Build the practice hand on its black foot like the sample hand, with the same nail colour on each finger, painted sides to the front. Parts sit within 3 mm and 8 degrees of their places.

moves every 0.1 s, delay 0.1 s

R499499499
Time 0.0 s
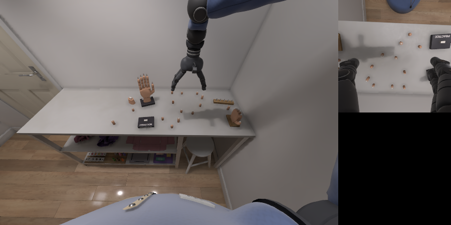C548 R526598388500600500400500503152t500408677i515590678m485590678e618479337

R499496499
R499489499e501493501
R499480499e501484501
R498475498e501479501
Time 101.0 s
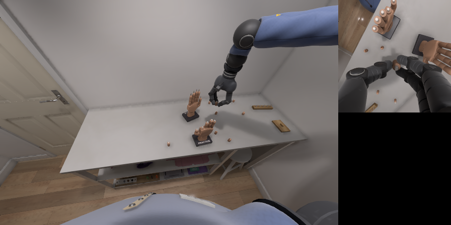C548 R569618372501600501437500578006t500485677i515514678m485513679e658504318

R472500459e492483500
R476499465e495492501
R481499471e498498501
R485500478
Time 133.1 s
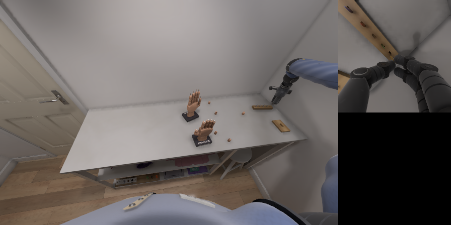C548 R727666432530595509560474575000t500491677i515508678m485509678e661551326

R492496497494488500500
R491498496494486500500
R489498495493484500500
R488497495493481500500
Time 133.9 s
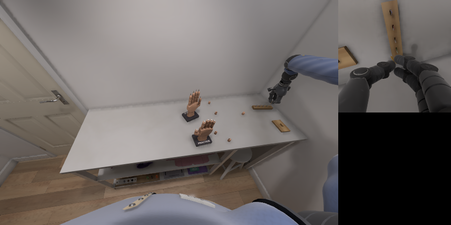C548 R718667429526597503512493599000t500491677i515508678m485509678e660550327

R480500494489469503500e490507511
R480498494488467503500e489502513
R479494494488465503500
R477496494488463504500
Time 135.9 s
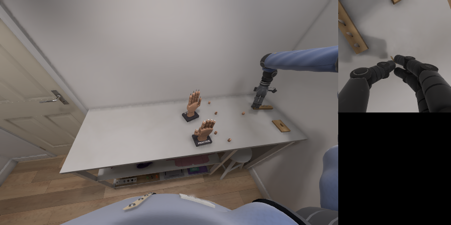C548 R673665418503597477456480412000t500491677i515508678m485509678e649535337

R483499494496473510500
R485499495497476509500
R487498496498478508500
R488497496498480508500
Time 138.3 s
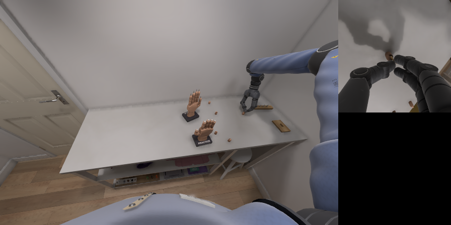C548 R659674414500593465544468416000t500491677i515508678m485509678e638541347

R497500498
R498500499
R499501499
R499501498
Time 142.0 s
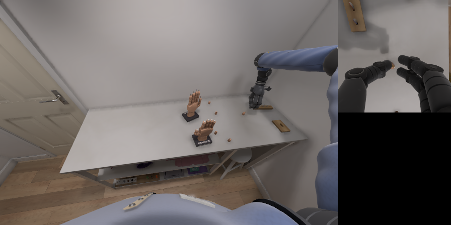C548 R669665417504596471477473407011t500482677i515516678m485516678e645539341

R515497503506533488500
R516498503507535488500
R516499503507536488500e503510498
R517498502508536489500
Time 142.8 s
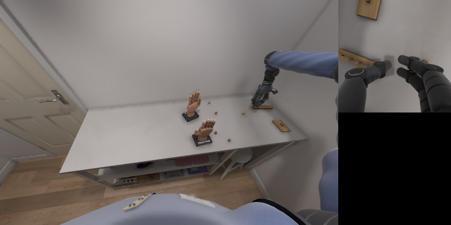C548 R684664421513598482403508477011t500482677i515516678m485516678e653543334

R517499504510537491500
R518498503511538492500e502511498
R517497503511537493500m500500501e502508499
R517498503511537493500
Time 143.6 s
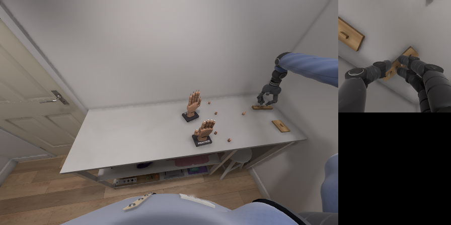C548 R702665427521598496452514586011t500482677i515516678m485516678e660552327

R515498503512534496500
R515498503512532497500
R513497503512529498500
R512498502511527498500e499509501
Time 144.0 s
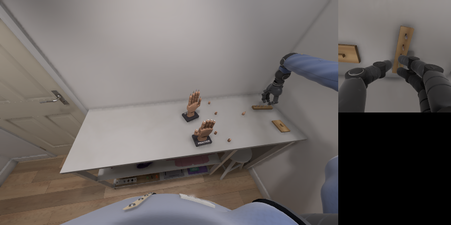C548 R710665429525597501502498600011t500482677i515516678m485516678e663555324

R511498501510525499500e497506504
R510497502510523499500e498507503
R509497501509520499500e499511502
R507498500508518499500e498511504
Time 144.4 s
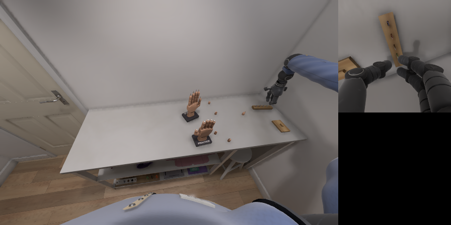C548 R715665431528596505538484591011t500482677i515516678m485516678e664557323

R506498501507515500500
R505498501506512500500
R504499500505511500500
R502502500504509500500
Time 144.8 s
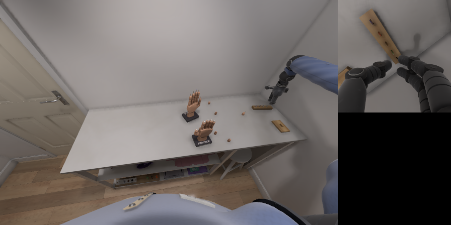C548 R719666432529595508557476578011t500482677i515516678m485516678e665559322

R502508499503506499500
R501511499502503499500
R500511499501502500500
R498506499
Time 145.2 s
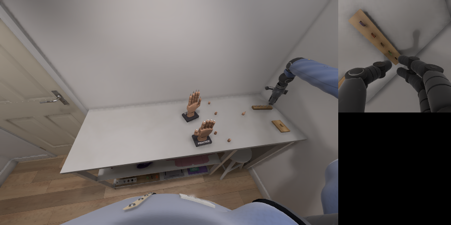C548 R720670432530595509564473572011t500482677i515516678m485516678e664562322

hold
hold
hold
hold
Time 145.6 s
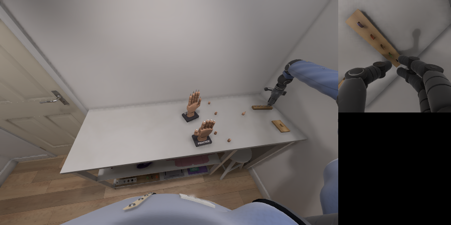C548 R720671432530595509564473572011t500482677i515516678m485516678e664562322

hold
R498498498
hold
R499497498
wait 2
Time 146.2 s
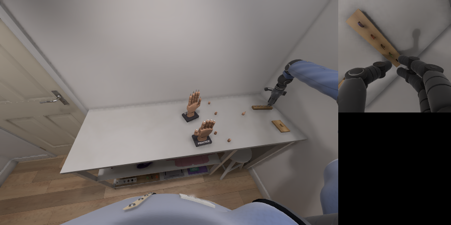C548 R720671432530595509564473572011t500482677i515516678m485516678e664562322

R498504498
R499510498
R499512499
R499510499t500506500i500495500m500495500
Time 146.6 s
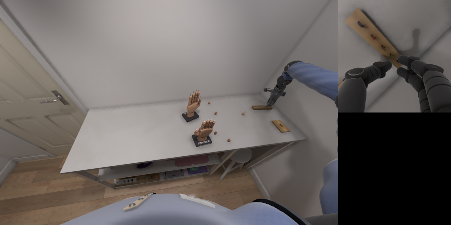C548 R720674432530595509564473572011t500482677i515516678m485516678e664564322

R499506498m500494500
Rt500506500i500494500m500494500
Rt500505499i500494499m500494499
Rt500502499i500499499m500498499
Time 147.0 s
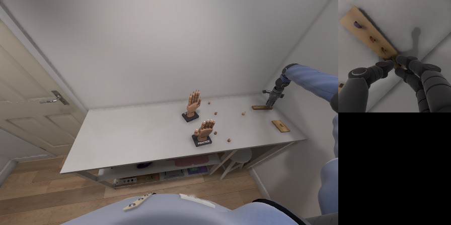C548 R720678432530595509564473572000t500489677i515511678m485510679e663566323

Rt500503499i500498499m500498499
R498498499
Rm500499500
R498496498
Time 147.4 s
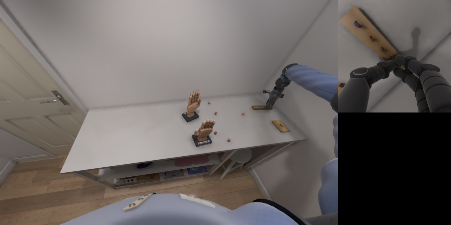C548 R720678432530595509564473572000t500491676i515509678m485508678e663566323

R498488498
R497479498500499500500
R493469498499496500500
R489463497497494501500e498483503
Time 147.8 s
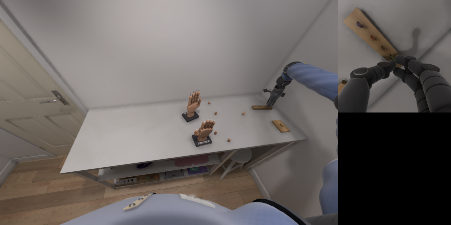C548 R719672431530595509563473573000t500491676i515509678m485507678e665562320

R485467496496491502500e497483506
R480476497495488502500
R476487497494484502500
R472496495493481503500
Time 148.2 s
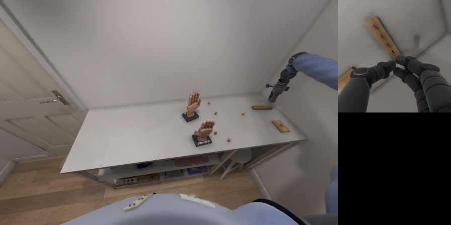C548 R712660431527596508551479584000t500491676i515509678m485507678e667555319

R467498495493477504500
R462499494493474504500
R458498493493471504500
R454498493492468505500e497490505
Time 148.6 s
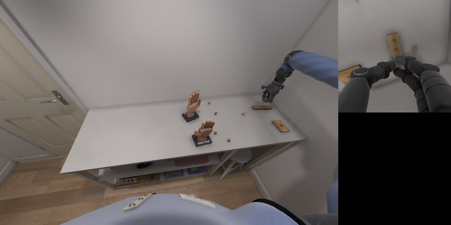C548 R697660429520598507517490598000t500491676i515509678m485507678e669553316

R451498492492465506500e494477507
R448497492493463507500e494480507
R448497492494463507500e495489506
R448500492495462508500e495494506
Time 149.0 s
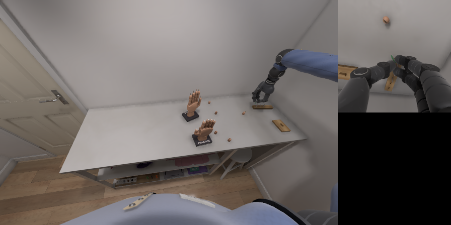C548 R675659426509600504464499593000t500491676i515509678m485507678e669543317

R449500492497462508500
R449498493498463508500
R448499492499463508500
R447499492500462508500
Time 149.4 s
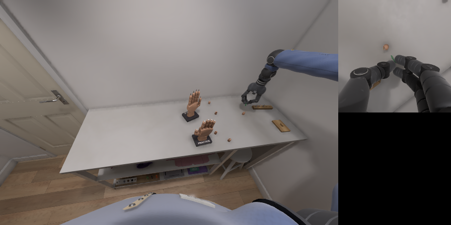C548 R653659423496600502419496559000t500491676i515509678m485507678e668541317

R447499492501462509500e493498509
R448499493502463509500e493498509
R450498493503464509500e494500508
R451499493504466509500e495505507
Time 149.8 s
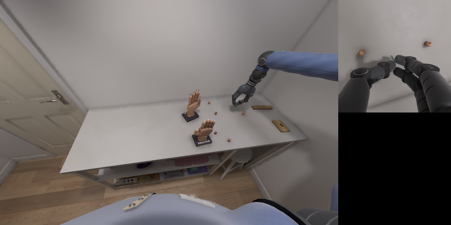C548 R630660419485599498401485505000t500491676i515509678m485507678e667540319

R457499494505470508500e497506505
R462499495505473507500
R466498495505476507500
R470500495504480506500
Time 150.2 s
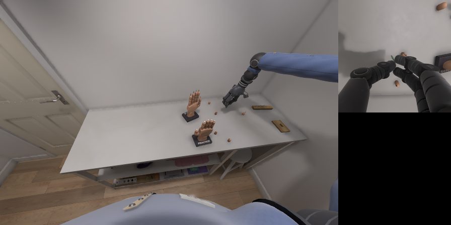C548 R612660417475597496412476460000t500491676i515509678m485507678e665541321

R476504496504484505500
R480509496503486504500
R485517497502490503500
R489521498502493503500
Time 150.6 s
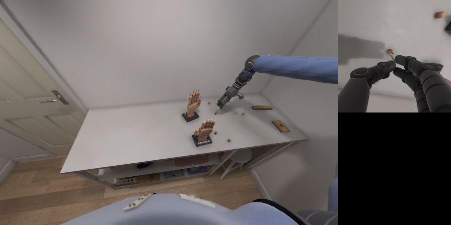C548 R602664416470595494426473439000t500491676i515509678m485507678e663544324

R494519498502496502500
R497513498
Re497501503
R499500499
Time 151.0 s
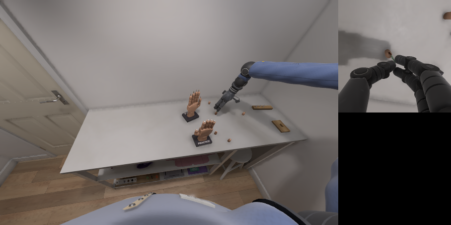C548 R600672415468595494430472435000t500491676i515509678m485507678e663546324

hold
hold
hold
hold
hold
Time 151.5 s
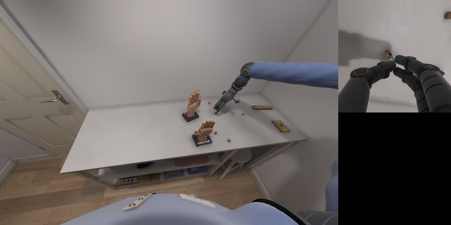C548 R600671415468595495429472435000t500491676i515509678m485507678e663546324

R500499499
hold
R499498499
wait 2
R499501499500498499500
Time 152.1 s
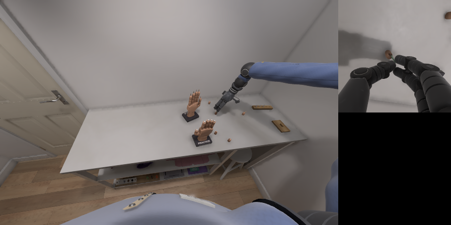C548 R600671416468595495429473435000t500491676i515509678m485507678e663546324

R498503500499497498500
R498503500499498498500
R498503500500499498500
R499502500
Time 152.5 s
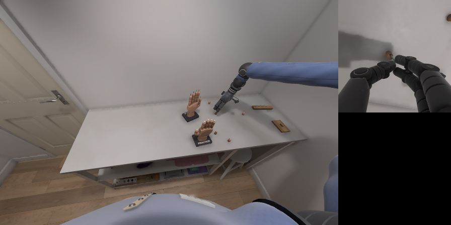C548 R600674416471595493431474433000t500491676i515509678m485507678e661546327

R499500501
R499500500
R499501499
R499501499
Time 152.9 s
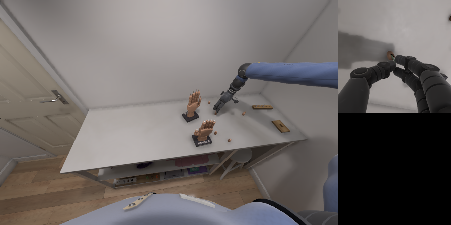C548 R600675416471595493431474433000t500491676i515509678m485507678e660546328

R499501499
R499501499
R499501499
hold
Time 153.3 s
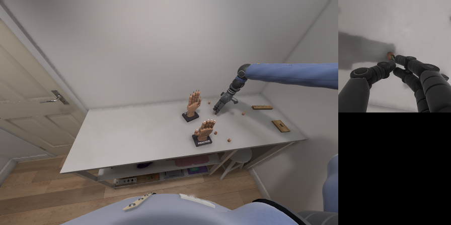C548 R600676416471595493431474433000t500492676i515509678m485507678e660547328

hold
Ri500499500
hold
Rt500499500i500501500m500501500
Rt500497500i500502500m500503500
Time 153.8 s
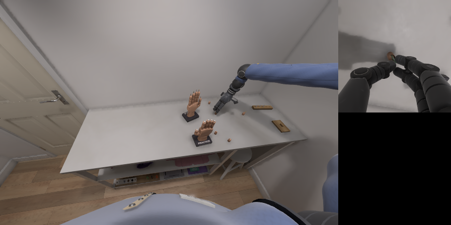C548 R600676417471595493431474433000t500492676i515510678m485507678e660547328

Rt500496500i500504500m500504500
Rt500495500i500505500m500505500
Rt500491501i500505500m500506500
Rt500490501i500503500
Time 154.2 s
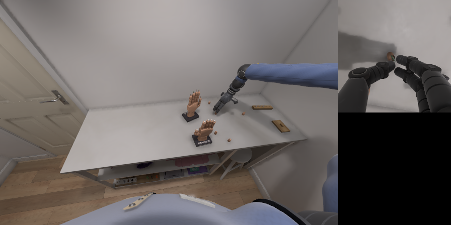C548 R600676416471595493431474433001t500489675i515514678m485512678e660547328

Rt500490501
Rt500492502
Rm500501500
R499499498t500496502
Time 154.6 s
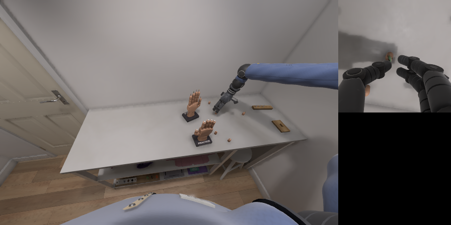C548 R600675417471595493431474433012t500481675i515516678m485515678e660547328

R499497498
R499491499t500500501
R501484499499502500500t500504499
R505483499499505499500
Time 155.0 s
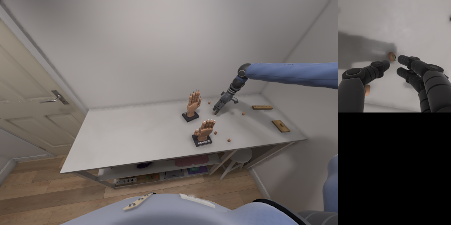C548 R600673416471595493430474433015t500478677i515516678m485516678e661546327

R510487500498508497500
R515493501497512496500
R518497503497515496500t500501500
R524498503496519495500
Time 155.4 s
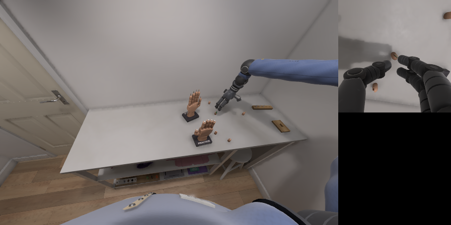C548 R606669417474596494420475445012t500482676i515516678m485516678e662545325

R528498503496523494500
R532498503496526493500e502502498
R537498503496529492500e502502498
R541497505496533492500e501504499
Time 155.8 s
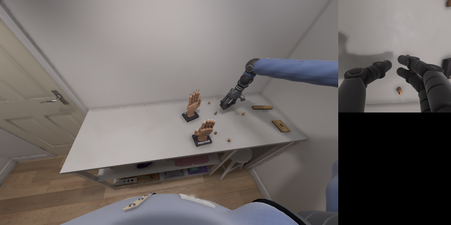C548 R620669419481598496404480480011t500482676i515516678m485516678e664545323

R546498505497537491500e503506497
R548498505498539491500e503506497
R547498505499539491500
R548497506500540491500
